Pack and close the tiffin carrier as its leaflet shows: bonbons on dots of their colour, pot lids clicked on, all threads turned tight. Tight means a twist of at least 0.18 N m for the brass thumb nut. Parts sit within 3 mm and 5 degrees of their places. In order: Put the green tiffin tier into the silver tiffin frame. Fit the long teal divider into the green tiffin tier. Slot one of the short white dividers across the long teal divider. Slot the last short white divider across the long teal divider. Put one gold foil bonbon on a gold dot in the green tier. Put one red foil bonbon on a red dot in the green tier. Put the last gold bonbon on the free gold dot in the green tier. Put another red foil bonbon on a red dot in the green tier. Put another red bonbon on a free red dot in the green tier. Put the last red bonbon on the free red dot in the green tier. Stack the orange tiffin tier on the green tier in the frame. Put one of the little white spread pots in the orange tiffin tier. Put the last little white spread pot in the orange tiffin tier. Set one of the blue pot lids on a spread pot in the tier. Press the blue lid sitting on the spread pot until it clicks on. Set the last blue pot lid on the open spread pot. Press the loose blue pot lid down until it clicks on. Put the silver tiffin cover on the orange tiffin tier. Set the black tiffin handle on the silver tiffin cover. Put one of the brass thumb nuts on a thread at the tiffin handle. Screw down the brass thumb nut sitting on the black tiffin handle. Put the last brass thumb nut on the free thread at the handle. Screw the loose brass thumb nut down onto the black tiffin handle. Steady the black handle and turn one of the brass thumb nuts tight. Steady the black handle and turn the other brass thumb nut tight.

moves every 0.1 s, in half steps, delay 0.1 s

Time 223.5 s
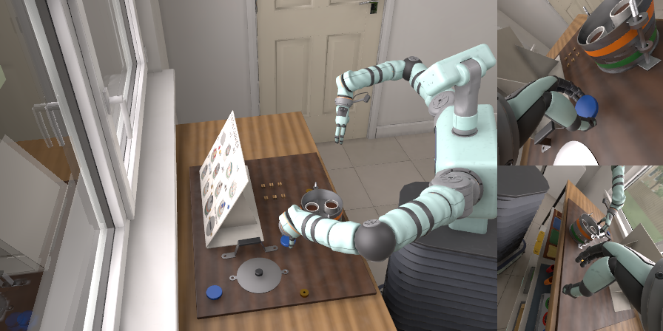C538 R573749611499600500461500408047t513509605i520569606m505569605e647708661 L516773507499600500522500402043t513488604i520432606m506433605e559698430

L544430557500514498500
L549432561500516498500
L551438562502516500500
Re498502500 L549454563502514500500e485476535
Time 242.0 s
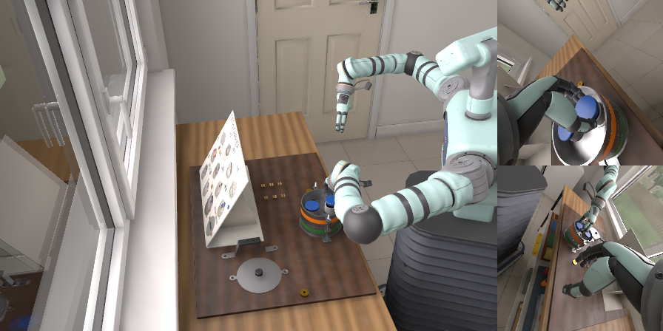C538 R573737611499600500461500408047t513509605i520569606m505569605e647701659 L554761537500600500526500403042t513490604i520435606m505436606e554699443

hold
hold
L500498500502500500500
L500502502504500500500
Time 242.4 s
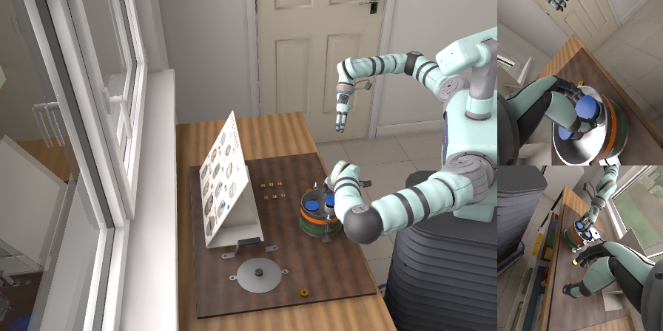C538 R573736611499600500461500408047t513509605i520569606m505569605e647701659 L554761537500600500526500403042t513490604i520435606m505436606e554698443

L500506500
L500508498
L502510498
L502510500
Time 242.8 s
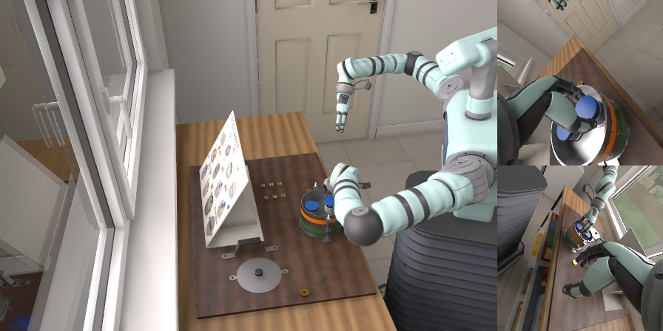C538 R573737611499600500461500408047t513509605i520569606m505569605e647701659 L554763537500600501526501403042t513490604i520435606m505436606e555700443

L502506500
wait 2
Lt500493500i500503499m500504499
Lt500498500i500501500m500501500
Lt500501500i500499500m500499500
Lt500501500i500498500m500498500
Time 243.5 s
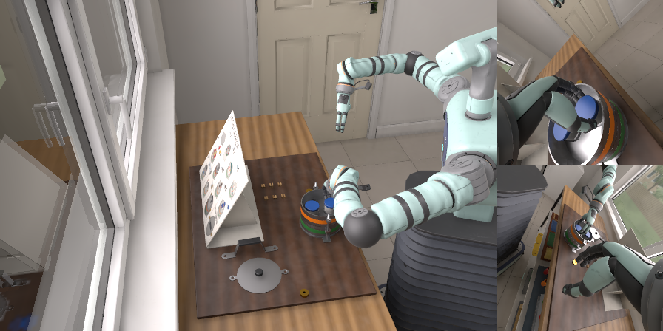C538 R573736611499600500461500408047t513509605i520569606m505569605e647701659 L554765537500600501526501403046t513492604i520433605m505434606e555701443

Lt500502500i500498500m500498500
Lt500502500i500497500m500497500
Lt500505500i500493500m500493500
Lt500504500m500493500
Lt500501500
hold
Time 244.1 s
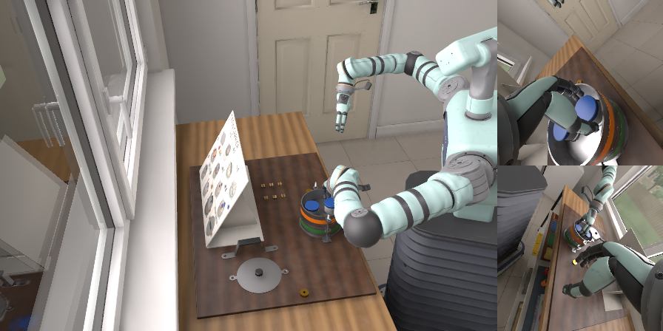C538 R573736611499600500461500408047t513509605i520569606m505569605e647701659 L554765537500600501526501403057t513496604i520427605m505427606e555701443

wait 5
L502496498
hold
hold
L504496496
L504490496
L502484498
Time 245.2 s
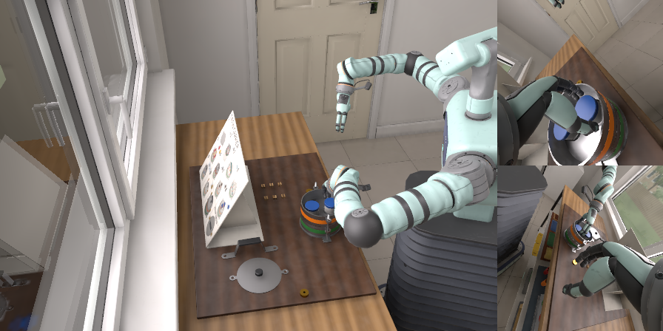C538 R573737611499600500461500408047t513509605i520569606m505569605e647701659 L554764537500600502526501403056t513495604i520427605m505427606e555701442

L502482500
L502484500496500500500
hold
L502494498
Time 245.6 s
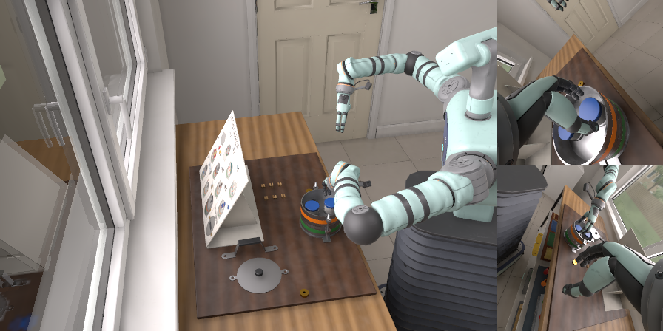C538 R573736611499600500461500408047t513509605i520569606m505569605e647701659 L554761537500600500526500403056t513495604i520427605m505427606e554699443

hold
Lt500493501i500505500m500506500
Lt500487501i500511500m500511500
L502498500t500487500i500512500m500512500
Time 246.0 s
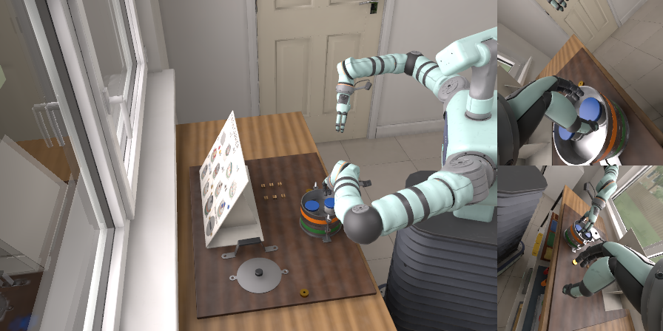C538 R573736611499600500461500408047t513509605i520569606m505569605e647701659 L554761537500600500526500403051t513492605i520429605m505429606e554698443

Lt500490500i500512500m500513500
Li500505500m500506500
Lt500497500i500506500m500506500
Lt500496500
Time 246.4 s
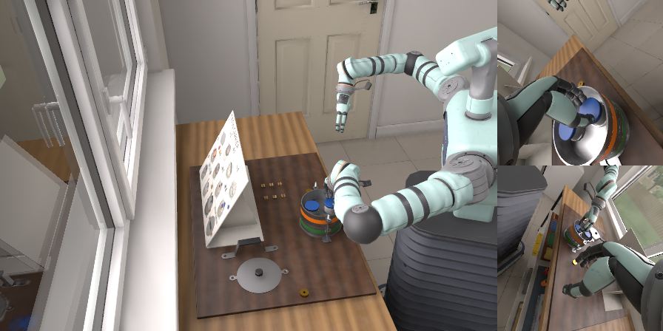C538 R573736611499600500461500408047t513509605i520569606m505569605e647701659 L554761537500600500526500403026t513481605i520441606m505442606e554698443

Lt500496499m500504499
Lt500498500m500501500
Lt500499500
L502500498m500499500
L502504498
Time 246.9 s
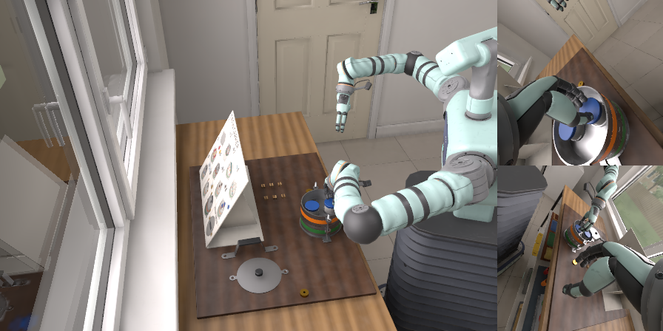C538 R573736611499600500461500408047t513509605i520569606m505569605e647701659 L554761537500600500526500403020t513478605i520444606m505445606e554698443

L502508498
L502510498
L502514498t500499500
L502518498
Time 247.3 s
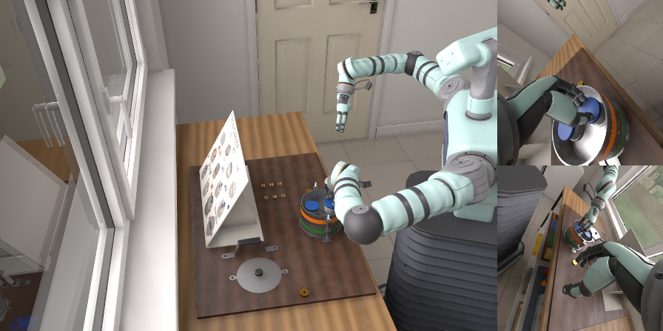C538 R573736611499600500461500408047t513509605i520569606m505569605e647701659 L554762537500600500526500403020t513478605i520445605m505445605e554699443

L502522498
L500526498
L500528498m500499500
Lt501498499i501499500
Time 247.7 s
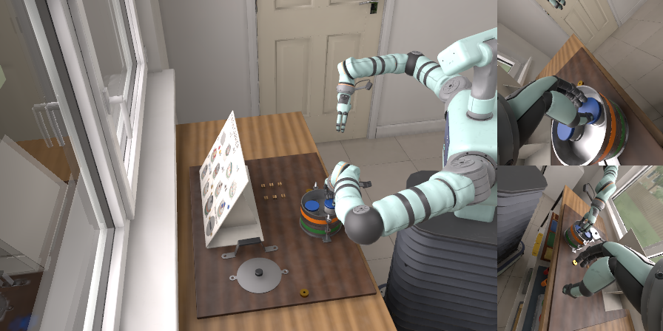C538 R574736611499600500461500408047t513509605i520569606m505569605e647701659 L554762537500600500526500403021t512478605i520445605m505445605e554699444

hold
Lt501497500m500498501
Lt501496500i500500501m500500501
L502520496t501492499i500502500m500502500
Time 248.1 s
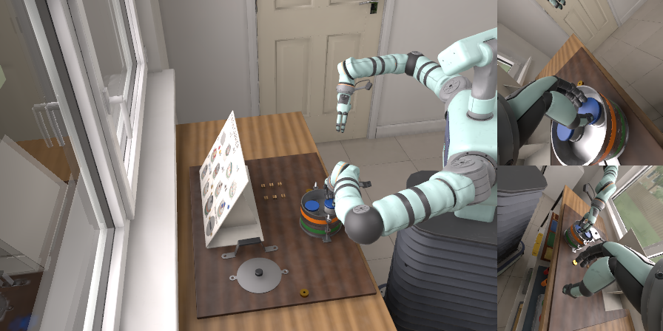C538 R573736611499600500461500408047t513509605i520569606m505569605e647701659 L554762537500600500526500403021t512479604i520445605m505445605e554700444

L502508496t501491499
L502492496
L502474498i500503499m500502499
L493456488502496502500t500498500i500501500m500500499e503464490
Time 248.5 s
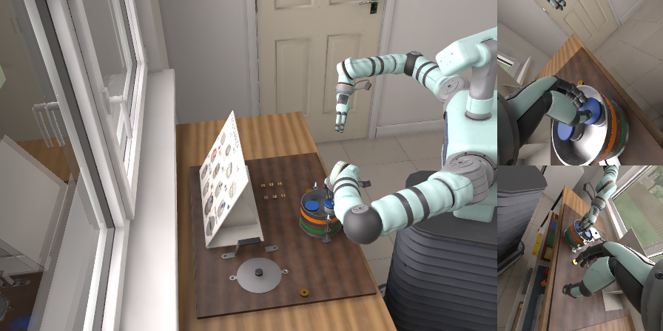C538 R573737611499600500461500408047t513509605i520569606m505569605e647701659 L554761537500600500526499403012t513472603i520447605m505447604e554699443

L476450472500488502500t500505501i500496501m500496501
L456458453500480500500t499511501i500491501m500491501
L437470440500474500500t499513501i500491500m500491501
L427482431500470500500i500494500
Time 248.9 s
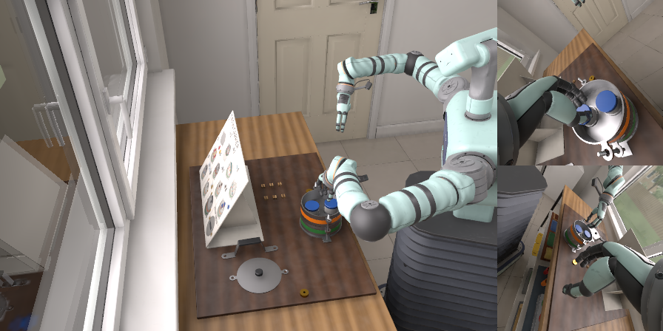C538 R573736611499600500461500408047t513509605i520569606m505569605e647701659 L546752530500600500537500407022t513477604i520442605m505442605e557691438

L422494428500470500500i500497500
L425504429500470500500
L427510431500470500500m500499500
L427516431500470500500
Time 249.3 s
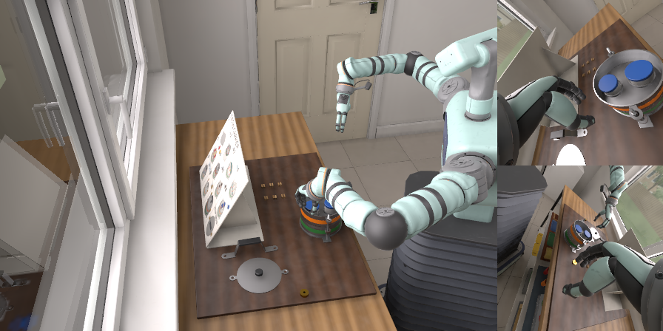C538 R573736611499600500461500408047t513509605i520569606m505569605e647701659 L529752515500600500557500418034t512484604i520438605m505438605e563688428

L427522431498470502500
L427526431498470502500
L429530433500470502500
L431536433500470502500
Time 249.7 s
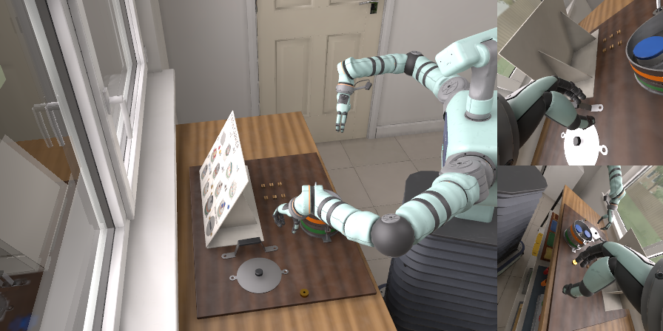C538 R573736611499600500461500408047t513509605i520569606m505569605e647701659 L512757500500600500574500433034t512484604i520438605m505437605e566689425

L431540435498470500500
L433544439498470500500e487522515
L438548442500472502500e483528519
L453548455500478502500e487530517
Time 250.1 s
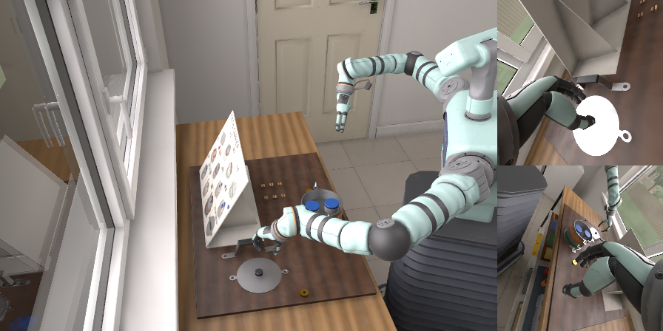C538 R573736611499600500461500408047t513509605i520569606m505569605e647701659 L495768485501600500588500453034t512484604i520438605m505437605e564695426

L474546474498486502500
L487530489498492502500
L498512496
hold
